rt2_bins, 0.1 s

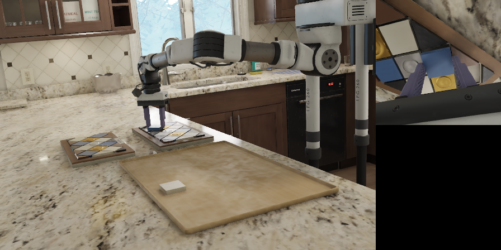R 627 -442 48, 0 0 -100, 64 -77 0, 49. Base. Camera 1201 925 348, -45 -87 -21, -88 48 -9

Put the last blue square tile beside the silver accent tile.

0 128 128 126 128 128 128 155 128 128 128
